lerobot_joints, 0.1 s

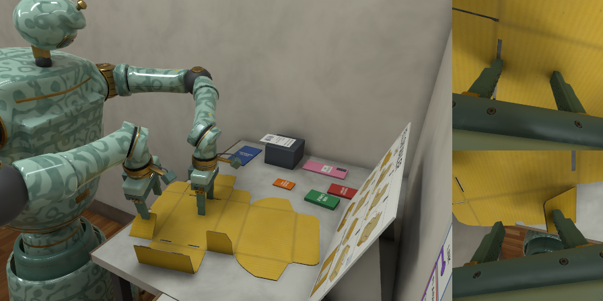R joints 107 34 -98 121 112 -79 106, 422 -46 847, -2 29 -96, 6 -95 -29, 70. L joints 107 20 -106 92 118 -89 101, 529 67 795, 0 0 -100, 6 -100 0, 70. Torso joints 199. Base. Camera 813 -659 1335, -27 86 -43, 95 30 1
{"right_j1.pos": 106.5, "right_j2.pos": 33.7, "right_j3.pos": -97.7, "right_j4.pos": 121.5, "right_j5.pos": 111.9, "right_j6.pos": -78.8, "right_j7.pos": 106.1, "right_grip.pos": 64, "left_j1.pos": 106.9, "left_j2.pos": 20.0, "left_j3.pos": -106.0, "left_j4.pos": 92.0, "left_j5.pos": 117.6, "left_j6.pos": -88.8, "left_j7.pos": 100.8, "left_grip.pos": 64, "t1.pos": 198.9, "forward.pos": 0.0, "left.pos": 0.0, "turn_left.pos": 0.0}

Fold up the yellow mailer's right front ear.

{"right_j1.pos": 101.2, "right_j2.pos": 33.8, "right_j3.pos": -96.8, "right_j4.pos": 120.4, "right_j5.pos": 106.4, "right_j6.pos": -73.9, "right_j7.pos": 103.3, "right_grip.pos": 64, "left_j1.pos": 105.3, "left_j2.pos": 20.2, "left_j3.pos": -106.2, "left_j4.pos": 91.4, "left_j5.pos": 116.2, "left_j6.pos": -87.6, "left_j7.pos": 99.9, "left_grip.pos": 64, "t1.pos": 198.0, "forward.pos": 0.0, "left.pos": -0.2, "turn_left.pos": 0.0}
